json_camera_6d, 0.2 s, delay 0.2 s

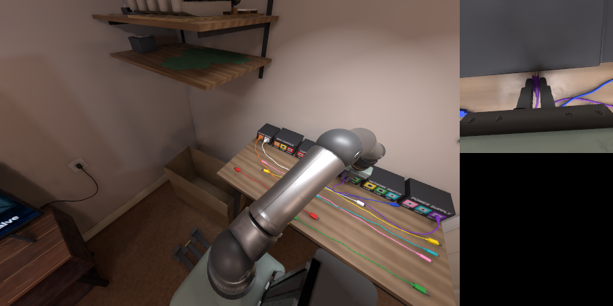R 590 128 785, 12 61 79, 78 44 -45, 11. Base. Camera 684, 0 -71 -70
{"arm": {"position": [0.590, 0.128, 0.785], "rotation": [0.617, -0.664, 0.421, 0.778, 0.438, -0.450], "gripper": 0.011}, "base": [0.000, 0.000, 0.000]}

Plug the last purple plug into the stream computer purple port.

{"arm": {"position": [0.591, 0.126, 0.787], "rotation": [0.613, -0.667, 0.423, 0.781, 0.435, -0.448], "gripper": 0.000}, "base": [0.000, 0.000, 0.000]}
